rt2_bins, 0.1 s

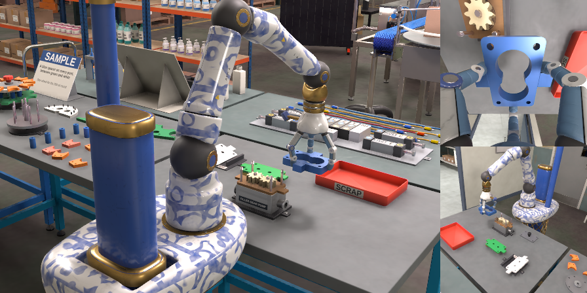R 465 -92 164, 0 0 -100, 87 -49 0, 94, tips 0 -52 146, 45 25 147, -53 30 147. Base. Camera -877 -813 784, 73 57 -36, 62 -79 1

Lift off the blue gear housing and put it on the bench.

0 132 120 124 128 128 128 113 128 128 128 128 128 128 128 128 128 128 128 128
